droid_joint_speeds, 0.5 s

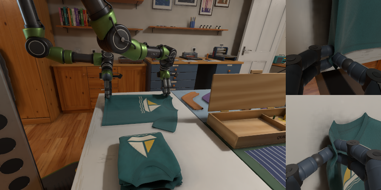R joints 0 25 60 14 -76 120, 601 -244 56, -21 -33 -92, -50 -77 39, 0, tips 0 -9 142, 12 9 144, -12 9 144. L joints -26 -3 87 63 -94 82, 320 -64 56, -21 -33 -92, -50 -77 39, 0, tips 0 6 142, 12 -7 144, -12 -7 144. Torso joints 738. Base. Camera -39 -719 362, 64 67 -37, 73 -68 3

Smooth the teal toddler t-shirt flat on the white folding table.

[-0.08, 0.16, -0.38, 0.00, 0.22, 0.03, 1.00, 0.000, 0.000, 0.000, 0.000, 0.000, 0.000, 0.000, 0.000, 0.000, 0.15, 0.05, -0.17, -0.03, -0.07, -0.17, 1.00, 0.000, 0.000, 0.000, 0.000, 0.000, 0.000, 0.000, 0.000, 0.000, 0.000, 0.000, 0.000, 0.000]
